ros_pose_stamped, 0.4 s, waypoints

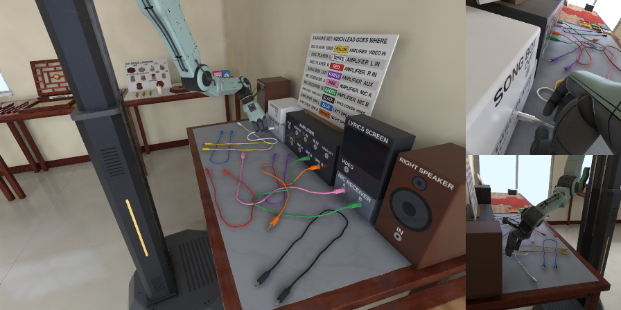R 552 168 830, 36 -1 -93, -23 -97 -8, 9, tips 22 36 129, 23 77 130, 8 53 90, -13 48 80. Base. Camera 15 -816 1310, 29 82 -49, 93 -37 -6
pose: {position: {x: 0.5524, y: 0.1682, z: 0.8297}, orientation: {x: -0.976, y: 0.119, z: -0.183, w: 0.019}}
gripper: {position: 0.0093}
thumb: {thumb_x: 0.0222, thumb_y: 0.0363, thumb_z: 0.1288}
index: {index_x: 0.0235, index_y: 0.0766, index_z: 0.1303}
middle: {middle_x: 0.0081, middle_y: 0.0527, middle_z: 0.0898}
ring: {ring_x: -0.0134, ring_y: 0.0482, ring_z: 0.0797}
base: {forward: 0.0000, left: 0.0000, turn_left: 0.000}

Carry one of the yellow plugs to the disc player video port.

pose: {position: {x: 0.5219, y: 0.1717, z: 0.8579}, orientation: {x: -0.976, y: 0.119, z: -0.184, w: 0.019}}
gripper: {position: 0.0092}
thumb: {thumb_x: 0.0223, thumb_y: 0.0362, thumb_z: 0.1282}
index: {index_x: 0.0236, index_y: 0.0765, index_z: 0.1303}
middle: {middle_x: 0.0081, middle_y: 0.0529, middle_z: 0.0899}
ring: {ring_x: -0.0135, ring_y: 0.0486, ring_z: 0.0799}
base: {forward: 0.0003, left: 0.0000, turn_left: 0.000}
